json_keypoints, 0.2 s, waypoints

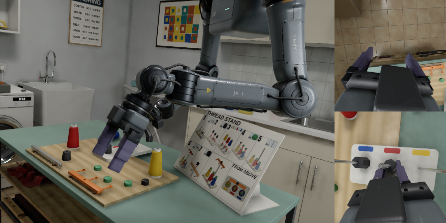R 363 -331 853, 43 -34 -84, -61 -79 0, 34. L 427 333 1037, 44 18 -88, 39 -92 0, 94. Base. Camera 419 979 1280, -18 -97 -19, -98 16 10
{"right": {"points": [311.0, -291.0, 953.9, 379.1, -310.2, 853.3, 346.0, -352.6, 853.4]}, "left": {"points": [374.5, 311.0, 1142.6, 449.7, 280.6, 1037.3, 405.2, 385.5, 1037.0]}, "base": [0.0, 0.0, 0.000]}

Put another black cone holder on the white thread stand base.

{"right": {"points": [310.8, -291.3, 953.4, 385.0, -302.5, 852.7, 339.7, -360.7, 852.8]}, "left": {"points": [374.5, 311.0, 1142.7, 449.6, 280.6, 1037.4, 405.2, 385.6, 1037.1]}, "base": [0.2, 0.2, 0.000]}
